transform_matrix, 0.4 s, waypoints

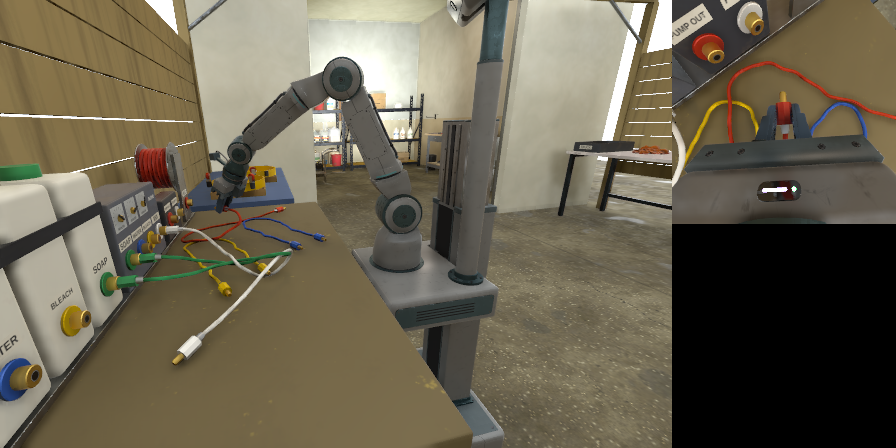R 579 -235 93, 41 -36 -84, -55 -83 8, 21. Base. Camera 410 800 350, -19 -93 -32, -98 21 -3
matrix: 0.723 -0.554 0.414 0.579 -0.432 -0.829 -0.355 -0.235 0.540 0.078 -0.838 0.093; gripper: 0.021
base: 0.000 0.000 0.000

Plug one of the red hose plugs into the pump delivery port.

matrix: 0.840 -0.085 0.536 0.632 -0.017 -0.991 -0.131 -0.212 0.543 0.101 -0.834 0.085; gripper: 0.001
